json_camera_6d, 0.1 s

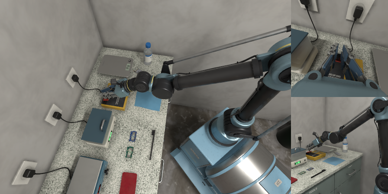R -225 -20 845, -84 21 50, 10 -85 52, 16. Camera 843, 1 -47 -88
{"arm": {"position": [-0.225, -0.020, 0.845], "rotation": [-0.535, -0.486, -0.691, 0.103, -0.849, 0.518], "gripper": 0.016}}

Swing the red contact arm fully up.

{"arm": {"position": [-0.239, -0.024, 0.844], "rotation": [-0.587, -0.473, -0.657, 0.106, -0.849, 0.518], "gripper": 0.014}}
